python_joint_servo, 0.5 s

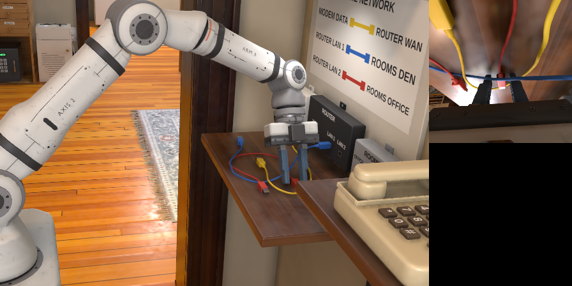R joints -8 39 76 -28 73 114, 677 -2 876, -4 -47 -88, 99 -11 1, 30. Torso joints 342. Camera 154 -910 1370, 32 87 -38, 94 -32 5
arm.servo_j([-0.136, 0.687, 1.332, -0.484, 1.277, 1.993])
arm.gripper.move(0.030)
torso.move(0.342)

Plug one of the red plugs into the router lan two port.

arm.servo_j([-0.133, 0.685, 1.334, -0.477, 1.273, 1.989])
arm.gripper.move(0.000)
